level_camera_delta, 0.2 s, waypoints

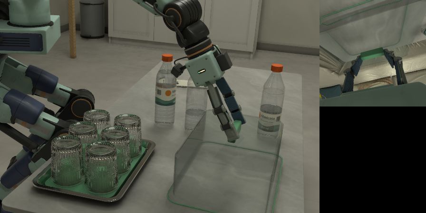R 189 402 920, 48 86 -16, 33 0 94, 79. Base. Camera 1005, 1 37 93, 100 -4 0

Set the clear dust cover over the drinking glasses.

R475462502500498499486
